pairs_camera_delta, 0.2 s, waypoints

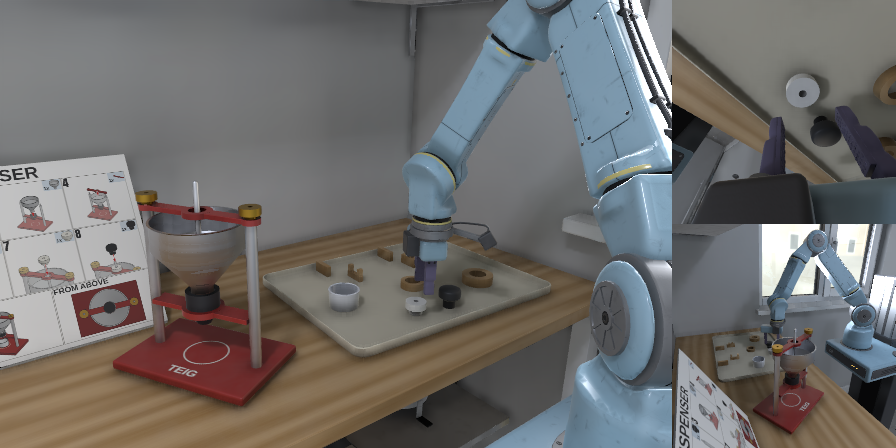R 154 104 924, -1 96 30, -12 -29 95, 48. Base. Camera 441, 1 -95 -30

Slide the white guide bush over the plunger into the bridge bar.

position x=-10 y=+15 z=+5 rotation rx=+0.0 ry=-0.1 rz=+0.0 | base forward=+0 left=+0 turn_left=+0.0
